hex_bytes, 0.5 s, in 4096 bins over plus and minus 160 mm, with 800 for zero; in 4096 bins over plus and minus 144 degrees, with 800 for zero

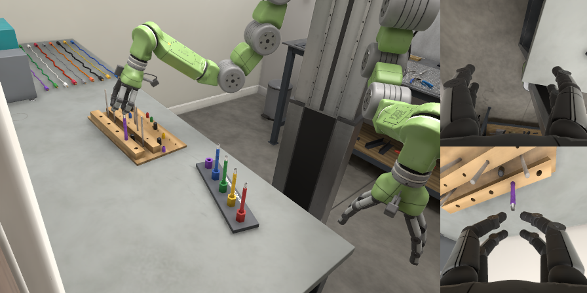R -301 500 980, -39 91 -15, 36 0 -93, 22, tips 18 -19 147, 18 19 146, -18 19 147, -18 -19 146. L 378 494 469, 0 100 0, -76 0 65, 126, tips 18 74 147, 18 -74 147, -18 -74 147, -18 74 147. Base. Camera 670, 4 54 84, 100 -8 0

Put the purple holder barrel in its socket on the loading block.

892801944800800800D9480082D8008007E58018007DC7FF80081B801800800800800800800000800800800800800800800800800800800800800800800
